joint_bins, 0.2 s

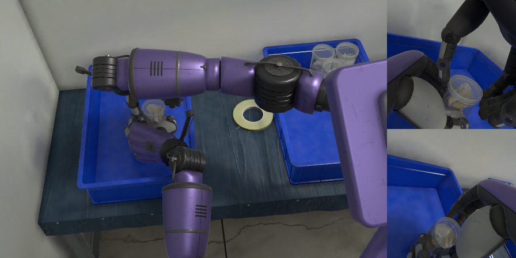R joints 93 -10 -86 27 53 -111 119, 964 -140 895, -1 -1 -100, 3 -100 1, 81, tips 32 30 218, 37 138 219, 6 136 219, -22 131 213, -48 136 192. L joints 44 0 -47 84 -12 -59 112, 959 -138 827, 49 -68 -54, -81 -58 0, 69, tips 30 -32 218, 35 -128 219, 6 -126 219, -22 -119 212, -48 -125 191. Torso joints 380. Camera 157 472 2017, 44 -44 -78, -76 -65 -6

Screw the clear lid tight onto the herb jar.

128 128 128 128 128 128 128 140 124 124 128 127 132 128 129 130 128 128 134 128 128 132 128 128 128 128 128 128 128 128 82 127 128 128 128 128 128 128 128 128 128 127 128 128 128 128 128
